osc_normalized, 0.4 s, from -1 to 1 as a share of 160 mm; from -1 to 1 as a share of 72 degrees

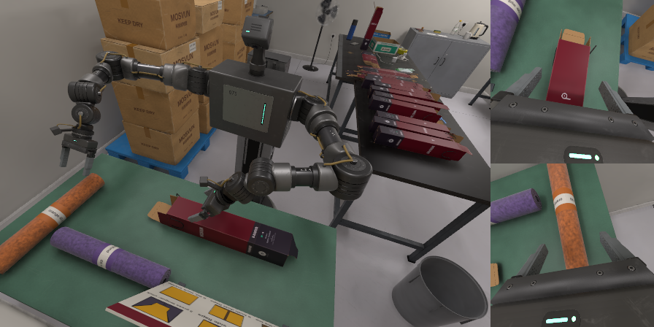R 585 -503 137, 62 2 -79, 3 -100 0, 100. L 525 3 134, 4 -67 -75, -100 -6 0, 110. Base. Camera 934 275 786, -70 -22 -68, -38 92 9

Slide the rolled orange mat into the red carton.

[0.006, 0.009, 0.003, 0.000, 0.000, 0.000, -0.81, 0.000, 0.004, -0.001, 0.000, 0.000, 0.000, -1.00, 0.001, 0.000, 0.001]
